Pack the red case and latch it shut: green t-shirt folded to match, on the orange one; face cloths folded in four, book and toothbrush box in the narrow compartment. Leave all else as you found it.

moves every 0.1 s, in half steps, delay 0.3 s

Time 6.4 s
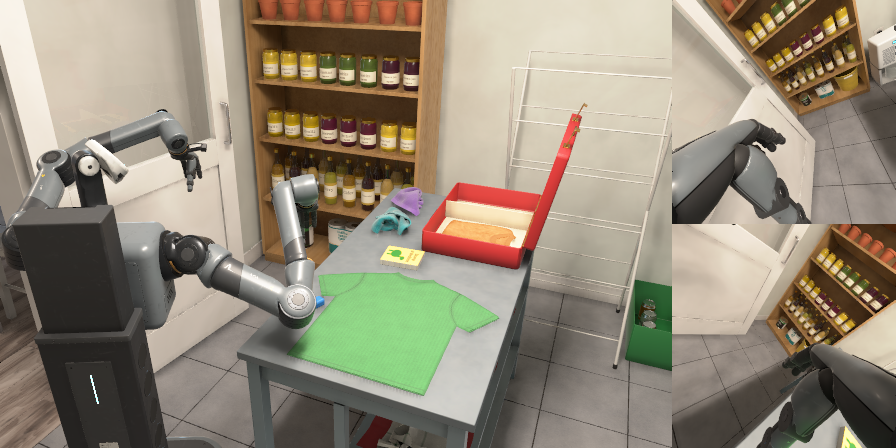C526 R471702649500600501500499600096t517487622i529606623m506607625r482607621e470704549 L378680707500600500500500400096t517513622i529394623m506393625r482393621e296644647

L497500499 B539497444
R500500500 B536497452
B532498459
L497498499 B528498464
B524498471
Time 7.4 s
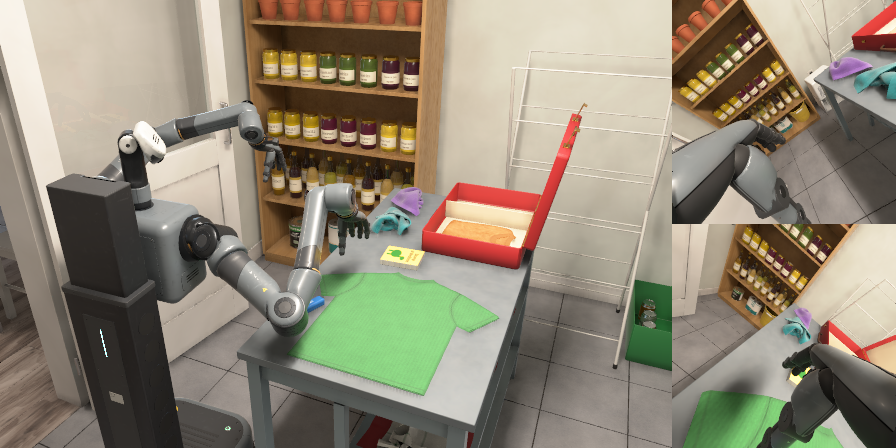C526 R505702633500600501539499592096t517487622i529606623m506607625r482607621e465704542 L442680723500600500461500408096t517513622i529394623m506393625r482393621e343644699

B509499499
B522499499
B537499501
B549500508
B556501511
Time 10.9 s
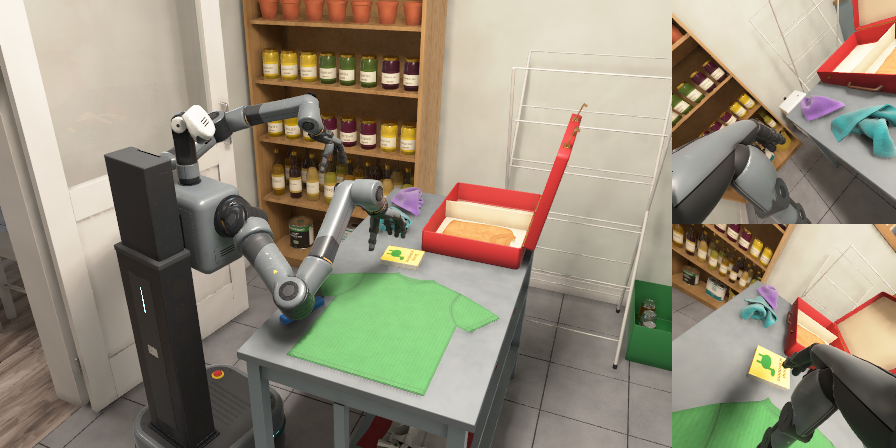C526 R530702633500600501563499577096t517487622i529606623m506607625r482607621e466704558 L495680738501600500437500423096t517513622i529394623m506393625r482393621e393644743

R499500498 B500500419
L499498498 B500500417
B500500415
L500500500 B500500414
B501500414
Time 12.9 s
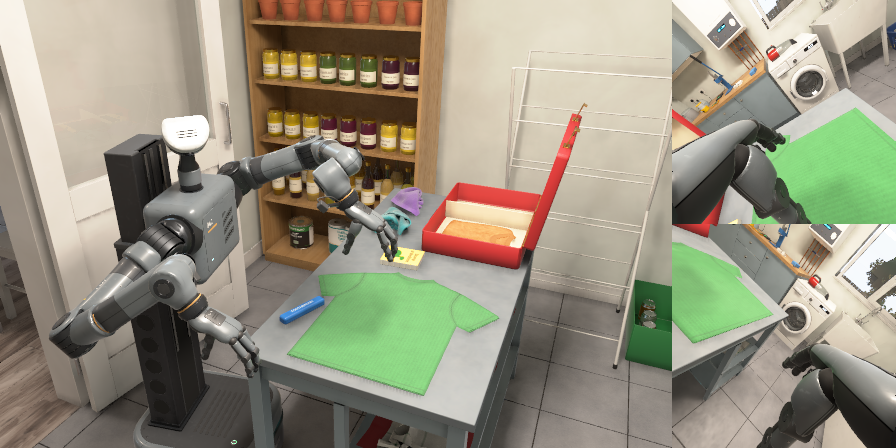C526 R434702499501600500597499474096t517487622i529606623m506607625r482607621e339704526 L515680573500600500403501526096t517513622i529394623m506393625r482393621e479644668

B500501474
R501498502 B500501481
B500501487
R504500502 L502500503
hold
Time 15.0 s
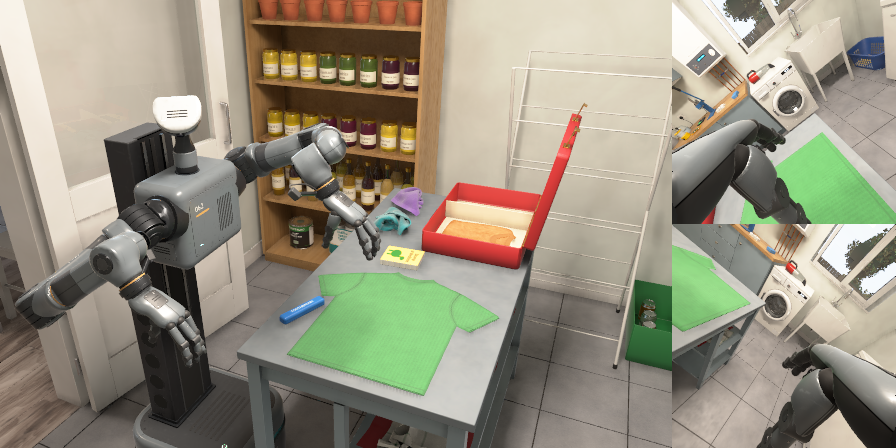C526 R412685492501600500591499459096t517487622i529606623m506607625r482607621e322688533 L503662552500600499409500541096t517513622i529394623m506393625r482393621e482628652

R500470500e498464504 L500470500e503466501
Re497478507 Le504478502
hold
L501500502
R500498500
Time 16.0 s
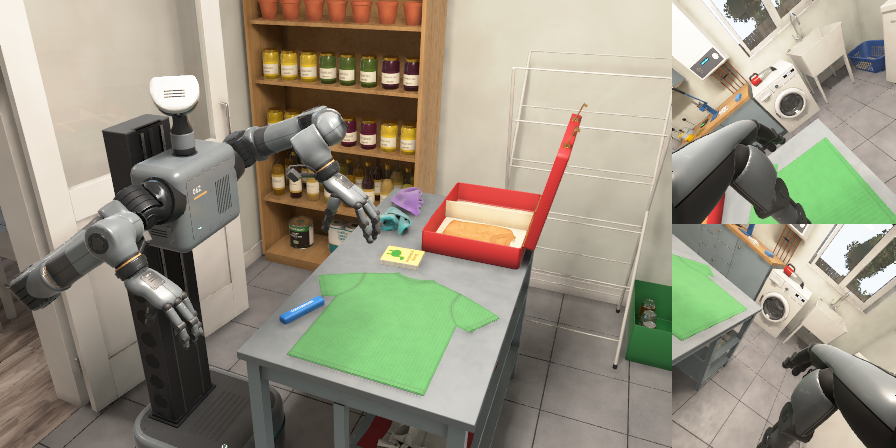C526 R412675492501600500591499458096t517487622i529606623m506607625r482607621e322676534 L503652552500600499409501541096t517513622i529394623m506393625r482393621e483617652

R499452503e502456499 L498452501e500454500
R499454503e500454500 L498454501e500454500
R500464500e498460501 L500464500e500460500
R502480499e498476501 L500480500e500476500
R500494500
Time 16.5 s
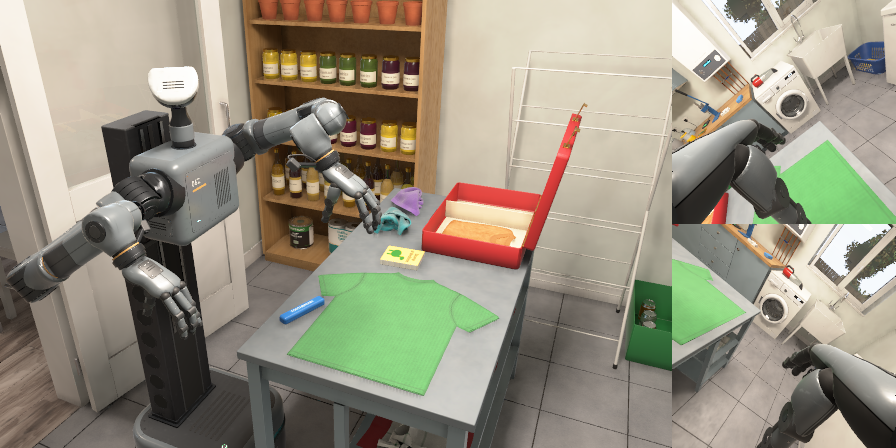C526 R412667492501600500591499458096t517487622i529606623m506607625r482607621e322669534 L503645552500600499409501541096t517513622i529394623m506393625r482393621e482610652

hold
hold
hold
hold
L499500498497500502500
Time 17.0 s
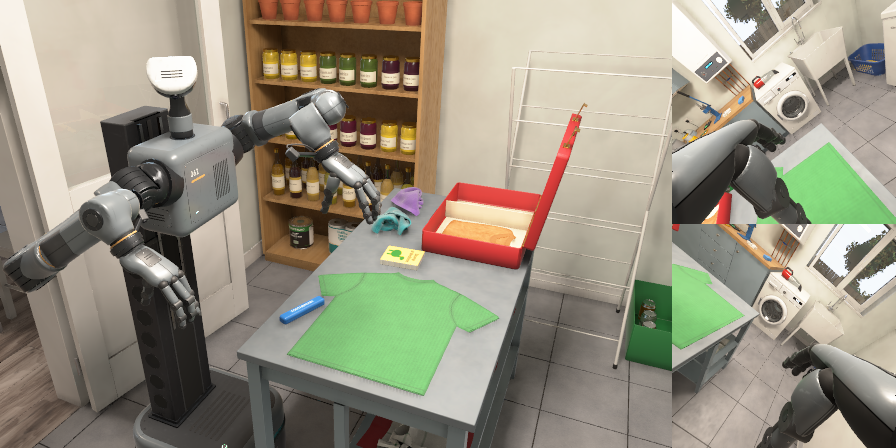C526 R412663492501600500591499458096t517487622i529606623m506607625r482607621e322664534 L503640552500600499409500541096t517513622i529394623m506393625r482393621e482604652

L493506493493498507500
L482512488485498514500
L472516482477498524500e513516513
L464518478471494533500e515516519
L454518473465490542500e519526521
L447514470459486550500e522536526
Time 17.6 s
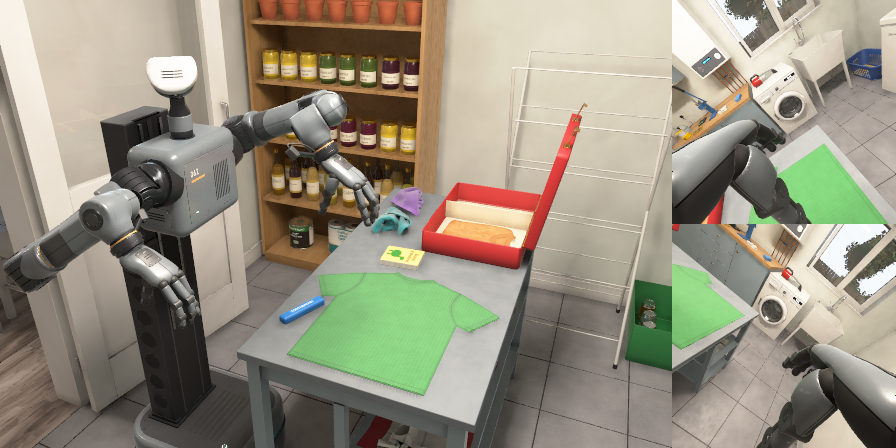C526 R411662492501600500591499458096t517487622i529606623m506607625r482607621e322664534 L501641550495600494409498541096t517513622i529394623m506393625r482393621e483606652

L441504471455482563500e523542532
L439490475452476574500e524546537
L440474481453470585500e524552544
L447460489453466597500e522554548
L463446498455462610500e519560552
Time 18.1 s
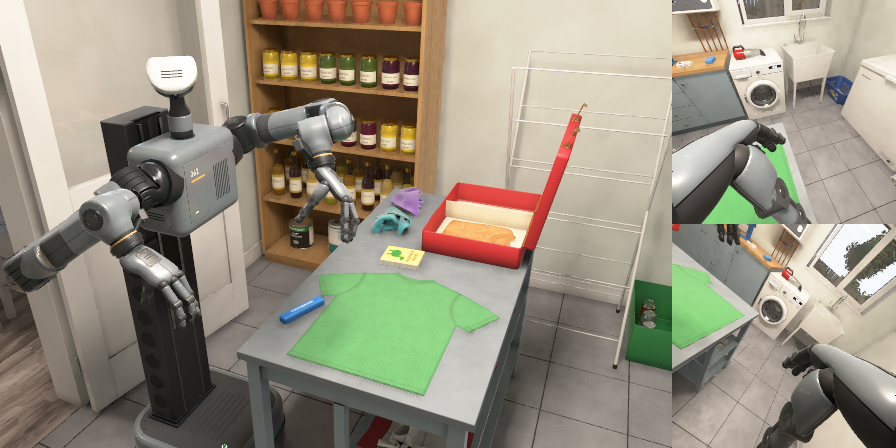C526 R411663492501600500591499458096t517487622i529606623m506607625r482607621e322664534 L487644542459581459411473536096t517513622i529394623m506393625r482393621e488614659

L487434509457458621500e515560557
L513432520462456632500e511564562
L539436534467454640500e507566562
L565446546471454647500e500568567
L587468558472456652500e495562570
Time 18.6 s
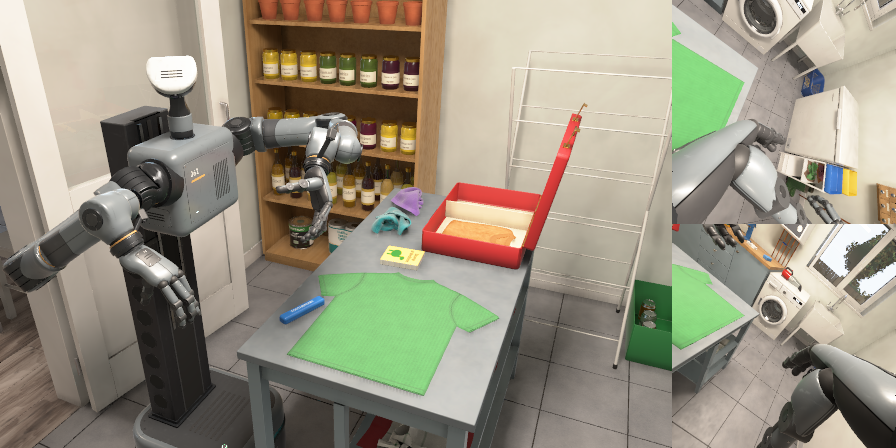C526 R411662492501600500591499458096t517487622i529606623m506607625r482607621e322664534 L475630538441501420451420535096t517513622i529394623m506393625r482393621e493628672

L604496569474456655500e489562571
L613528579475456657500
L610554589474456655500
L601584594476454651500e474546570
L585608598478452646500e471536569
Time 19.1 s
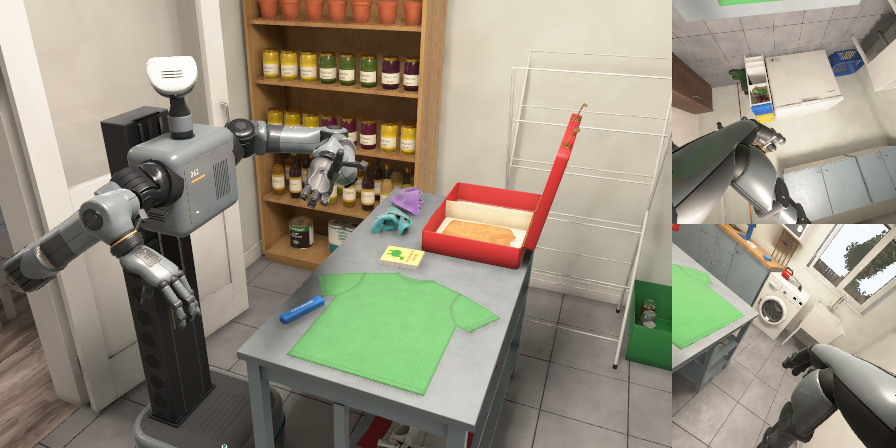C526 R411662492501600500591499458096t517487622i529606623m506607625r482607621e322664534 L497617551527446420546434559096t517513622i529394623m506393625r482393621e493643690

L562626600478448638500e468534564
L539638604478444628500e465530561
L517640603482442619500e465526556
L497638602485440610500e465520553
L479630600489440597500e468508547
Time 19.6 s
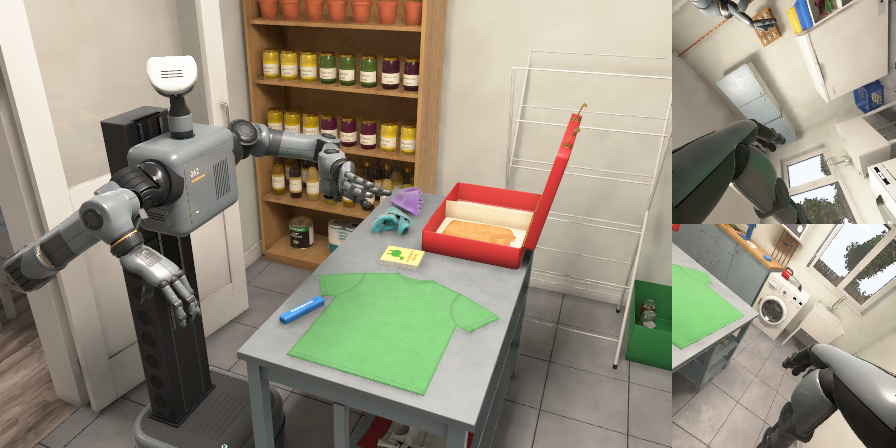C526 R412662492501600500591499459096t517487622i529606623m506607625r482607621e322664534 L523644578587521455538529588096t517513622i529394623m506393625r482393621e486655708

L464618595493442585500e469504544
L455604589498444575500e472504537
L451588582502448563500e475504531
L451574575505454552500e479498526
L453560564507460541500e483498521
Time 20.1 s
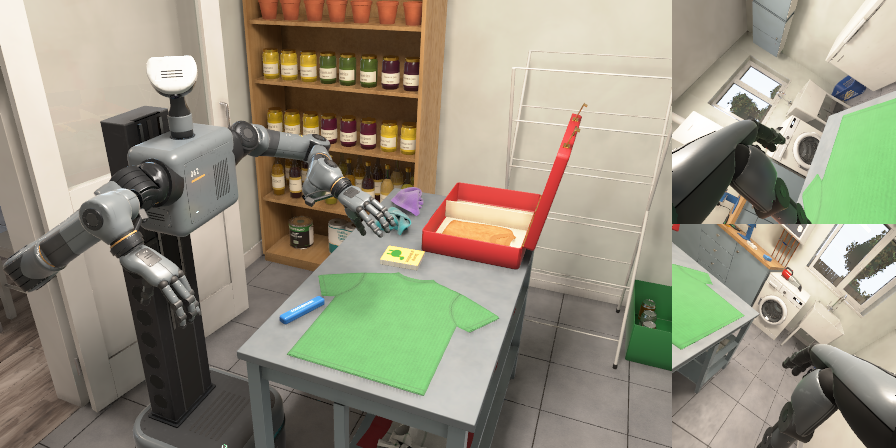C526 R412662492501600500591499458096t517487622i529606623m506607625r482607621e322664534 L520681606547587485451540578096t517513622i529394623m506393625r482393621e476659722

L460546552507468533500e486498516
L467534538506476524500e490498511
L477522527505484516500
L488510515503492508500
L496502505502498503500
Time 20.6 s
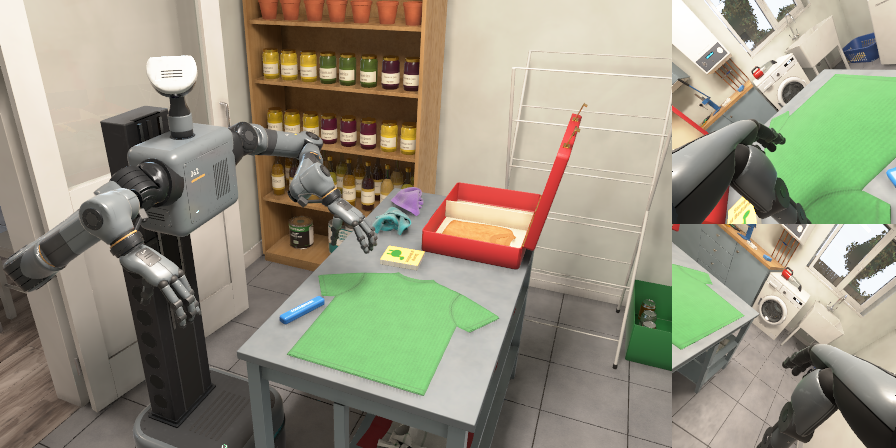C526 R411662492501600500591499458096t517487622i529606623m506607625r482607621e322664534 L506701625507600497413508549096t517513622i529394623m506393625r482393621e470659729

L500500500
hold
hold
hold
R503502501
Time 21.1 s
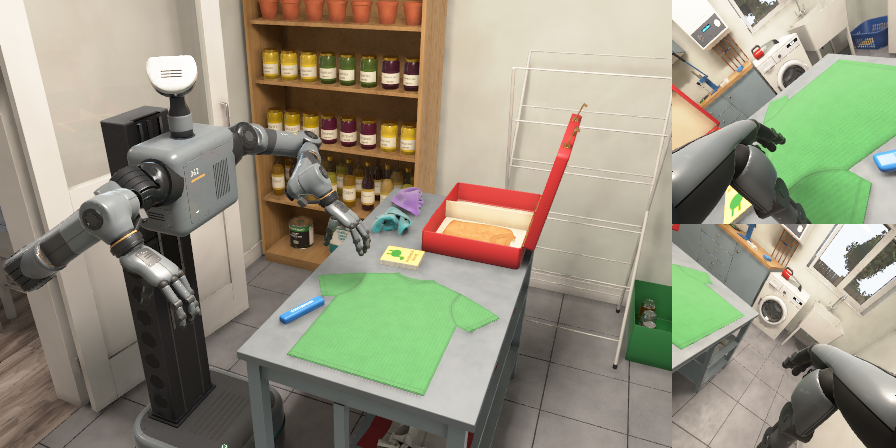C526 R411662492501600500591499458096t517487622i529606623m506607625r482607621e322664534 L502704629500600500409500542096t517513622i529394623m506393625r482393621e469659730

R511506502502500499500
R522512505504500500500e515510490
R532516508504502500500e520512487
R542522513504502500500e522510486
R551526520507502500500e527510483
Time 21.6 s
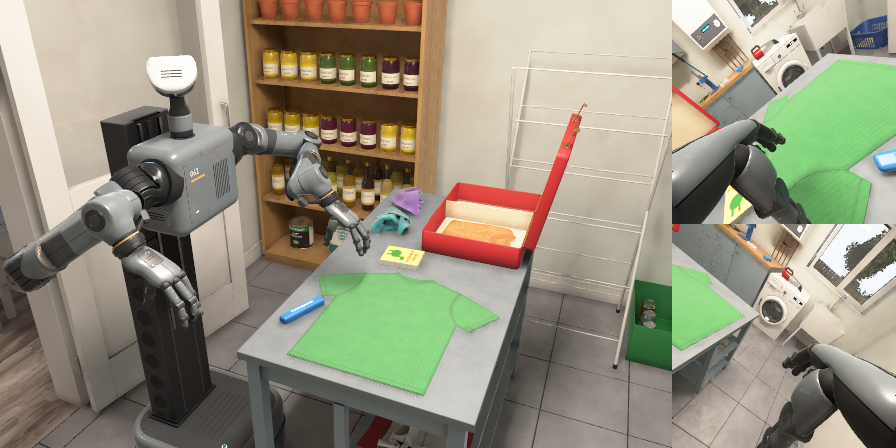C526 R413663492501600501591499458096t517487622i529606623m506607625r482607621e322664534 L502704629500600500410500543096t517513622i529394623m506393625r482393621e469659730

R560530523509502499500e532514479
R568534528509500499500e538514478
R572536534507500500500e542514477
R577536541507502500500e545514478
R579536549e549512476
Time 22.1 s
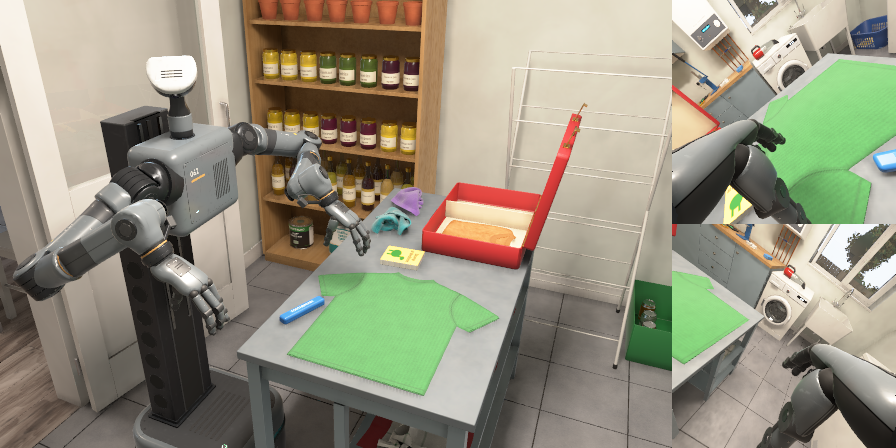C526 R426670497501600508590502457096t517487622i529606623m506607625r482607621e329667529 L502704629500600500410500543096t517513622i529394623m506393625r482393621e469659730

R582536554504500500500e551510476
R581536559503500501500e556506476
R576534563503500501500e557502477
R572534568500500500500
R568534568498500501500
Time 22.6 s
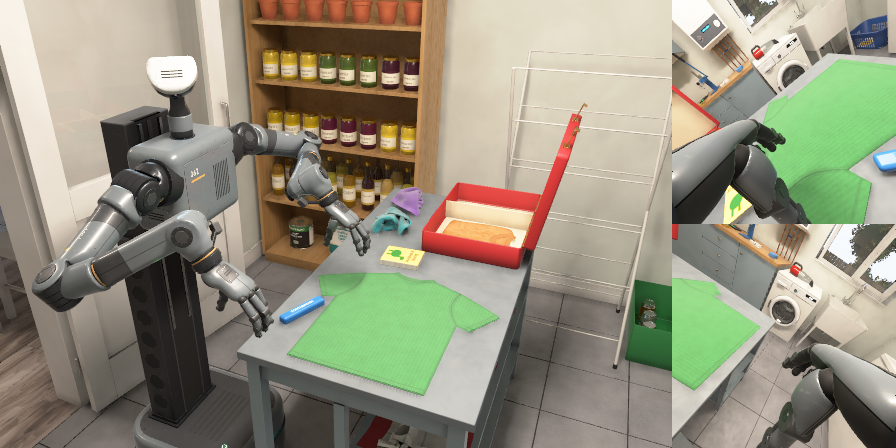C526 R447680510500599513590506457096t517487622i529606623m506607625r482607621e342669523 L502704629500600500410500543096t517513622i529394623m506393625r482393621e469659730

R562534570497498499500e555492481
R555532567497498499500e550488482
R547532565494500499500e548486483
R539530560494500499500e545484485
R531530556494498499500e540482488
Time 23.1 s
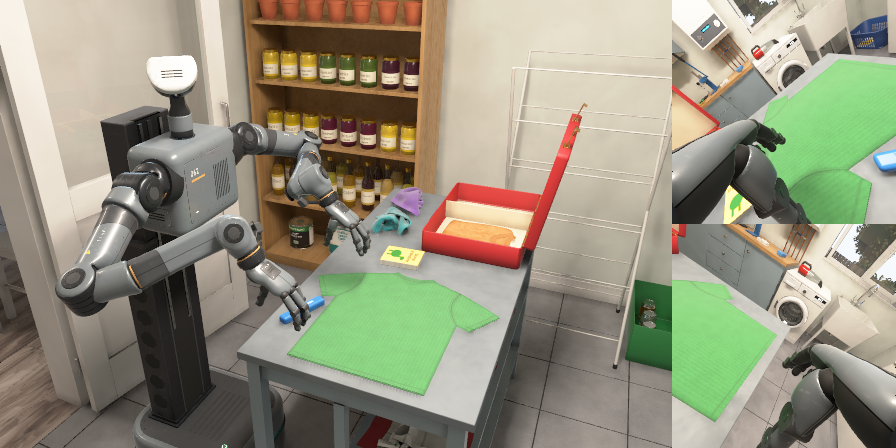C526 R465689528498599512590507457096t517487622i529606623m506607625r482607621e357669517 L502704629500600500410500543096t517513622i529394623m506393625r482393621e469659730

R524528549494498499500e537482491
R518526543493500497500e532482491
R514524536493500497500e528482491
R511522531494500499500e526482493
R506520524494500499500e520484494
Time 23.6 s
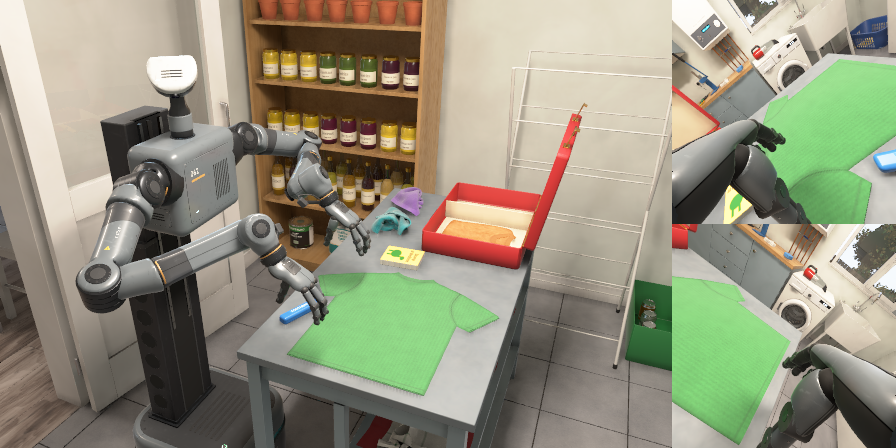C526 R474697543498600506590504457096t517487622i529606623m506607625r482607621e369664513 L502704629500600500410500543096t517513622i529394623m506393625r482393621e469659730

R505516518e516486495
R503512515497498499500e512490497
R502508511e508492497
R502504506499500498500e503494498
R499502503
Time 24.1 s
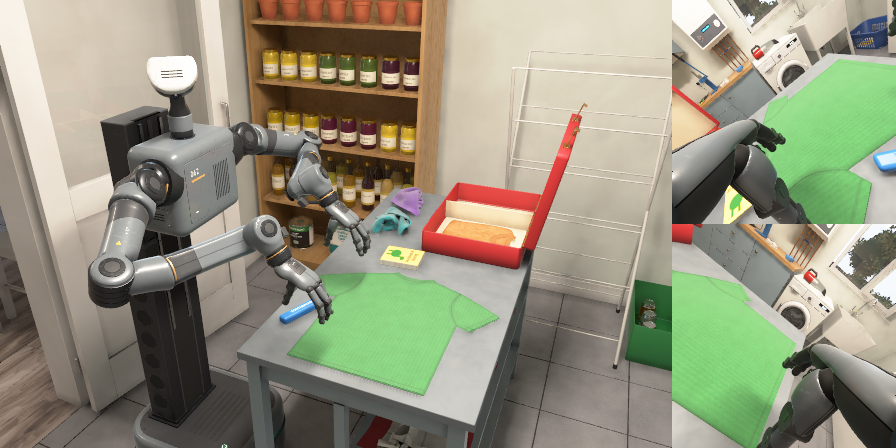C526 R477703550500600501590501457096t517487622i529606623m506607625r482607621e376660511 L502704629500600500410500543096t517513622i529394623m506393625r482393621e469659730

hold
hold
R500508500t500501500i500499500m500499500r500499500 L497508502t500499500i500501500m500501500r500501500
R498516501t500504501i500498501r501494500 L492516505t500497501i500502501r500505500
R496520500t500514504i499492503m500495501 L489520505t500486504i499508503m500505501
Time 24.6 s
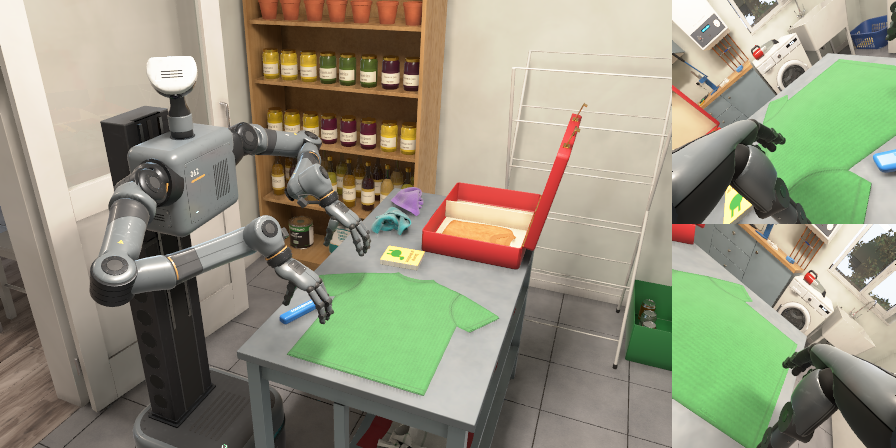C526 R477704551500600500591500458096t517487622i529606623m506607625r482607621e377659511 L502704629500600500410500543096t517513622i529394623m506393625r482393621e469659730

R497520499t500506501i499493501m500495500r500497500 L489520505t500494501i499506501m500503500r500502500
R498520501r500497500 L491518504m500504500r500503500
R498520501t500501499i500498499m500496499r500495500 L492520505t500500499i500503499m500504499r500505500
R498520501i500498500m500495500 L490520507m500504500
R498520501t500505500i500496500m500495500r500495500 L490520507t500496500i500504500m500505500r500505500
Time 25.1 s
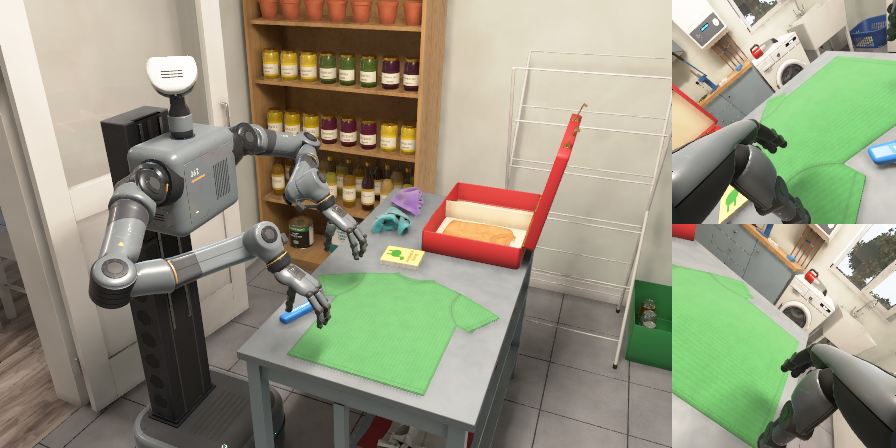C526 R476708551500600500591500458087t517497624i528598625m506602625r483601621e377660511 L500708630500600500410500543087t517503624i528402625m506397625r482398621e468661731

R497518502i500496500m500495500r500495500 L489518505500498500500m500505500r500504500
R496520500t500505500i500496500m500495500r500495500 L491518504t500495501i500503501m500501500r500505500
R497520499t500504500i500496500m500495500r500495500 L491520504t500485501i499509501m500504500
R498520501t500505500i500496500m500495500r500495500 L490520507t500496500i500504500m500505500r500504500
R498518501t500504500i500496500m500495500r500496500 L490518507i500501499r500504500
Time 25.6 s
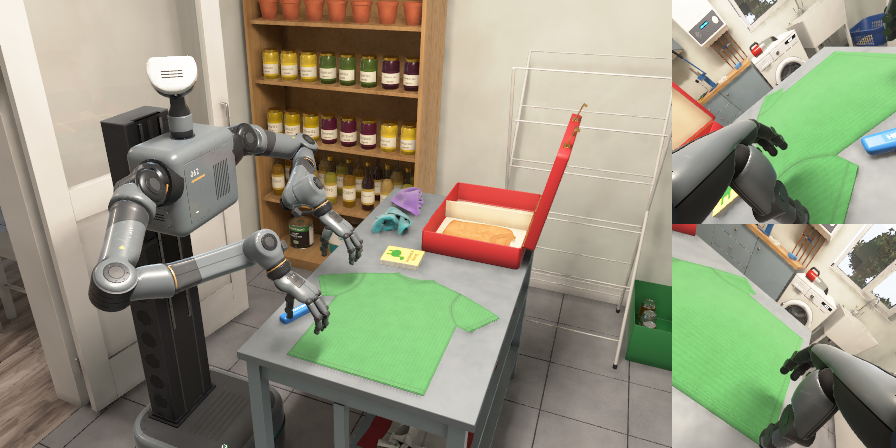C526 R476713552500600500591500458077t517501624i528593625m506595624r483593621e376663512 L497713631500600500409500542079t517501624i528406625m506404624r483405621e465663733

R498518501t500505500i500496500m500495500r500495500 L491520504t500501499i500501499m500505500r500505500
R498520501t500505500i500496500m500495500r500496500 L491520504i500503499m500505500
R498520501t500505500i500496500m500495500r500495500 L491520504t500496500i500503500m500502500r500505500
R497520502t500504500i500496500m500495500r500496500 L492520505t500486499i499508500m500505499
R497520502t500504500i500496500m500495500r500495500 L490520507t500496500i499505500m500504500r500504500
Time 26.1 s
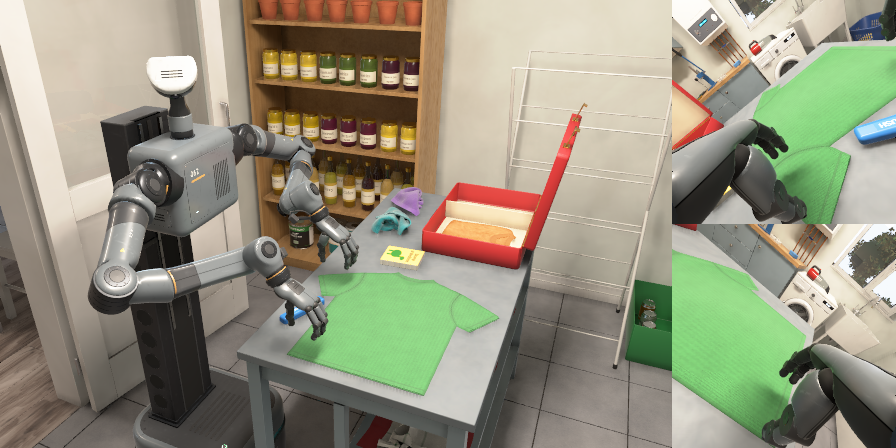C526 R475719552500600500591500458063t517507624i527587625m506587624r484586621e375665513 L495719633500600500409500542067t517494624i527412625m506410624r484412621e463665734

R498518501t500504500i500495500m500495500r500495500 L490518507t500498500m500505500r500504500
R497518499t500504500i500495500m500495500r500495500e501500502 L489518505t499500500i500503500m500505500r500505500
R497520499t500504500i500495500m500495500r500495500 L491520504t500498500m500505500
R497520499t499504500i500495500m500495500r500495500 L491520504t500497500m500501500r500505500
R497520502501500502500t499504500i500495500m500495500r500496500 L490520507t501487499i499508500m500503500
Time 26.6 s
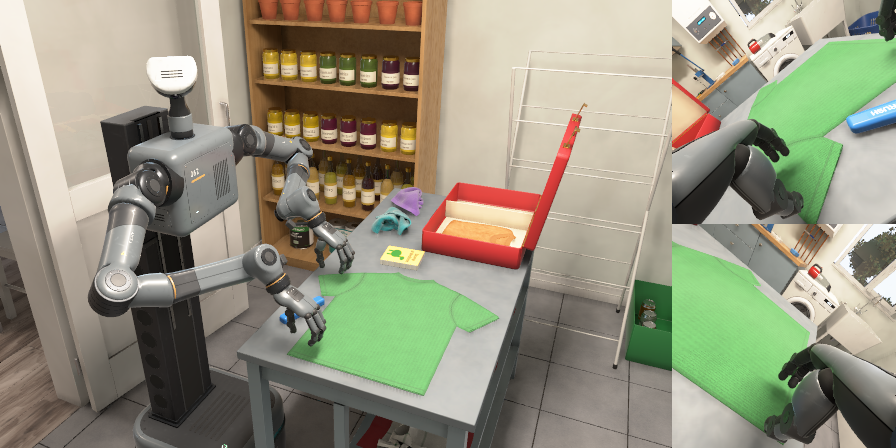C526 R475724552500600500591500457050t517514624i527580625m506580625r485579621e374668514 L492724634500600500409500542053t517487624i527419624m506417624r484418621e460667735

R498518501t500504500i500495500r500497500 L492518505t500497500i500503500m500504500e496500505
R498512501t500501500i500499500m500499500 L495510503t500492499i500505500
Rt501508499i500495499m500498500 Lt500504500i500499500
Rt500502500i500499500m500499500 Lt500504500
Rt500505499i500497499m500498499 Li500498500
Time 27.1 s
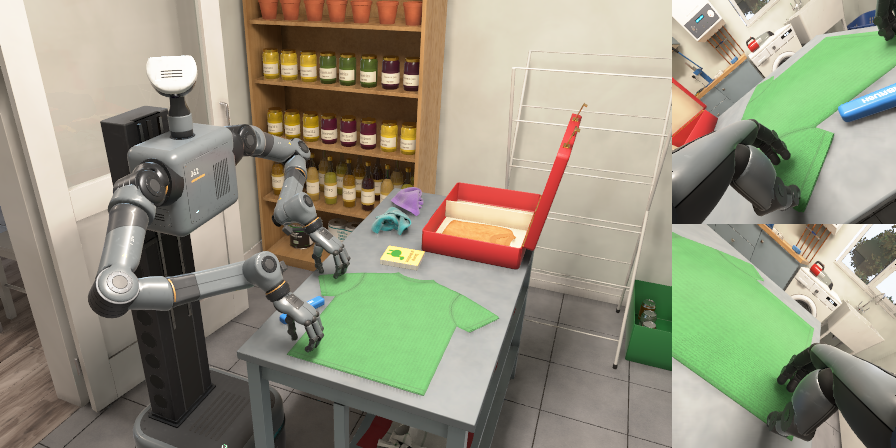C526 R474729552499600500591501457037t517519624i526573625m506573625r485573621e374669515 L490729635500600500409500542038t517479623i526425625m506422624r485423621e458668735

R500500500t500498500i500502500m500501500 L500502500
R500508500498500497500m500501500 L500510500498500497500
R500516500497500495500 L500516500497500495500
R501516502497498495500 L498516501
R500514500 L498516501498500497500
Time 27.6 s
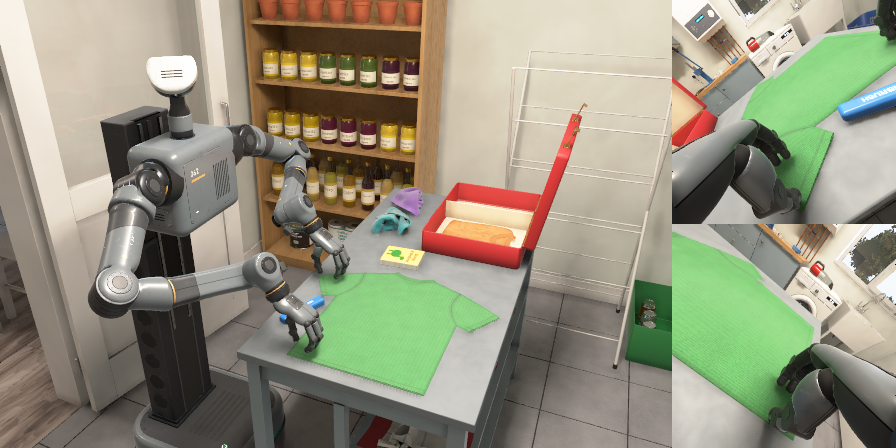C526 R474729552500600500591500458032t517523623i526571624m506572624r485572621e374669515 L490729635500600500409500542042t517482623i526424625m506424624r485423621e458668735

R500512500499500498500 L500512500
R497512499 L502508499
R499510498t500502500i500499500r500496500 L502510499
Rt501506500i500497500m500499500r500495500 L502508499
Rt501509499i500495500m500497500 Lt500500501
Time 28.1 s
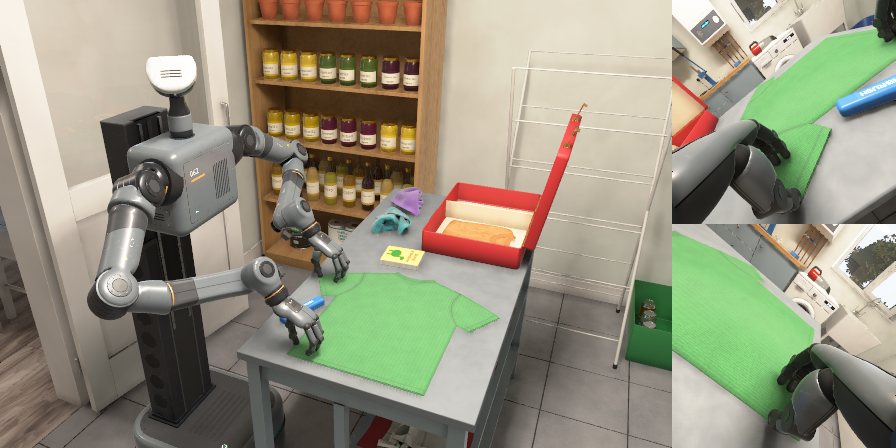C526 R474732552504600498591496458034t517521623i526572624m506572624r485572621e373671516 L489733635504600498409504542042t517482623i526424625m506424624r485423621e456670736

R499508498
Rr500498500 L501506502
Rt500501500m500498500r500497500 L501506502
Rt500499501r500497500 Lt501501500
Rt499498501
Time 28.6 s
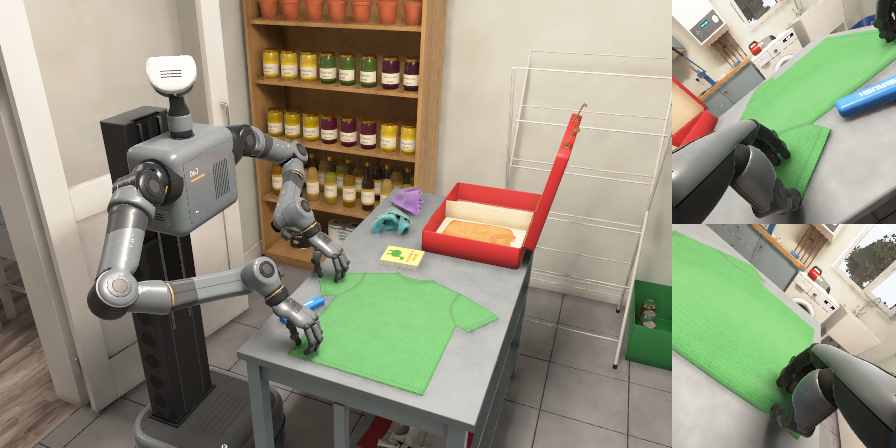C526 R474732552503600498591496458023t517529622i525568624m506570624r486567621e373671516 L489733635503600498409504542042t516482624i526424625m506424624r485423621e456670735

Rt499497501r500498500
R499508498m500499500
hold
Rr500499500
Lt501499500i500502500m500502500r500502500
Rt500496501i500501500r500502500 L502506499t501493499i500504499r501506500
R499508498m500501500r500504500 L503506498t501483497i499509498m500504499
Rt499495501r499506500 L506506498t502473493i499514497m500507498
R501508497t499497501r500503500 Lt503472492i499515497m500508498r500503500
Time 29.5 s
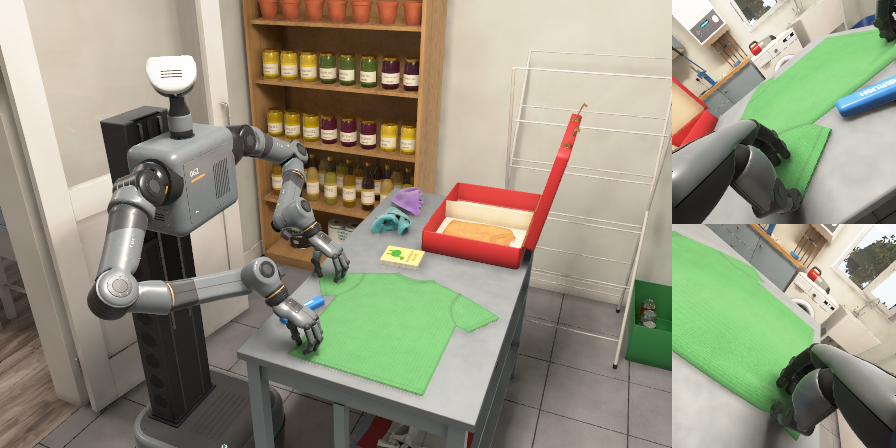C526 R475732552504600498591496458022t517530623i525568624m506568624r486563621e373672516 L489733635503600498409504542041t517482623i526424625m506424624r485424621e456670736

Rt499496501i500499500m500499500 L506502498i499511498m500508499r500504500
R499508498t500501500r500496500 L503502498t501494499m500506500r501506500
R499508498t501510498i500494499m500497500 L503504498t500500502i500504500r501506500
R501508497t502519494i499490497m500495498 L503506498t499503503i500502501m500502501r501506500
Rt503527490i499485495m500492497r500498500 L505508497t499506503i500501501r500505500
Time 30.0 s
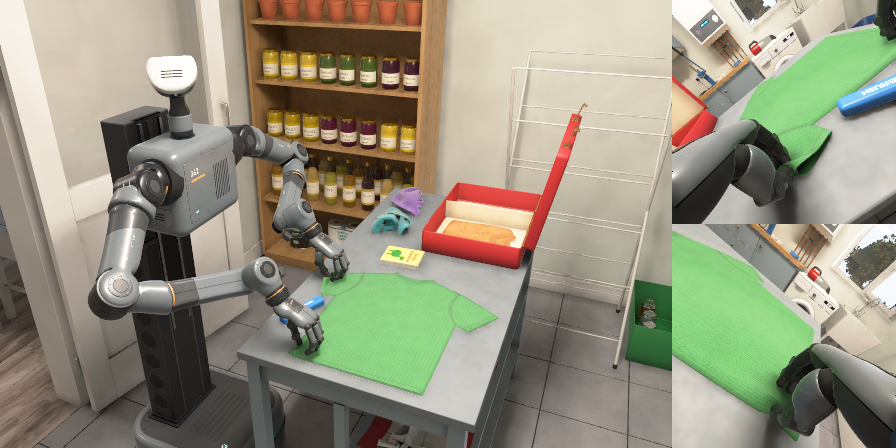C526 R475732552503600498591496458023t517528623i525568624m506569624r486568621e373672516 L490733635503600498409504542001t519455617i525440622m506433622r485431621e456671735

R502506499i499488496m500493498r500497500 Lt499505502
R502506499i499490497m500495499 L503508498t499506502i500497501m500499501r500501500
Rt502514494i499489497m500495499r500497500 L504508500t499511503i500495502m500499502r500498500
R503508498t502515494m500495499 L504506500t499512503i501494502
Rt502516493i499488496m500494499r500497500 L504508500t499508503i500497502r500499500
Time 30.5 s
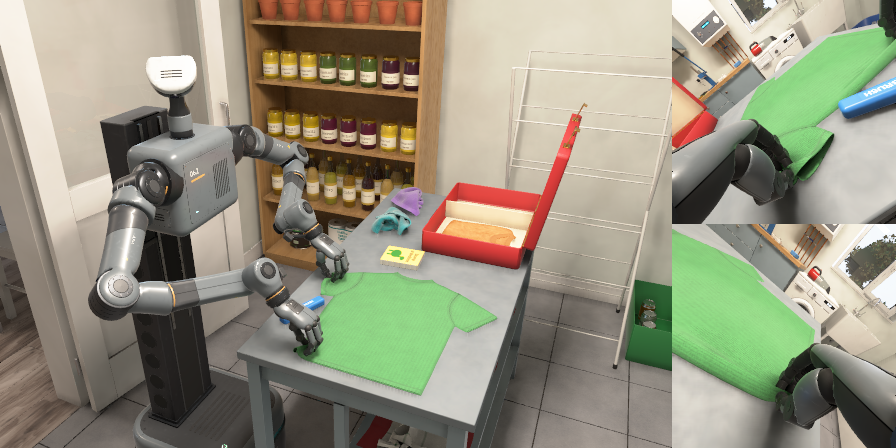C526 R475733552503600498591496458000t518544619i525560622m506562622r486563621e374672516 L491733634504600498409505542002t518459620i524442623m506438623r486439621e457671735

Ri499487496 Lt500502501i500499500r500504500
Rt502517492m500494498r500498500 L503508501t501491498i500506498m500502499
R502508496i499486495m500494498r500498500 L504508500t502480493i499512496m500506498r500504500
Rt502518492i499486495m500493498r500498500 L506508498t503475489i499515495m500508497
R502510496i499485495 L506506498r500502500
